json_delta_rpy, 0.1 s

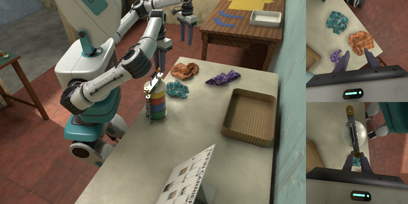R 369 72 260, 0 0 -100, -79 62 0, 25. L 509 394 248, 0 0 -100, -59 81 0, 60. Base. Camera 455 -849 855, -11 74 -66, 99 9 -6

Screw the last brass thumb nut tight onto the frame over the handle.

{"right": {"position": {"x": 0.0, "y": 0.0, "z": -1.4}, "grip": 0.00}}
